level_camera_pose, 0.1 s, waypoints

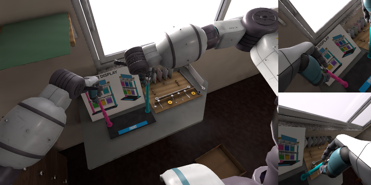R 13 548 536, 1 100 0, 47 0 89, 20, tips 21 38 153, 30 78 155, 6 79 155. L -242 550 434, 0 100 -1, 8 -1 -100, 20, tips 22 -37 153, 30 -78 155, 6 -78 154. Base. Camera 865, -4 77 64, 100 5 0
R503637384501600500547500589020t500500500i500500500m500500500 L439638359500600499508499400020t500500500i500500500m500500500 B500500500

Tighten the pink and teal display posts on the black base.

R503643384501600499543500590020m501500499 L440643359501600500511500401020
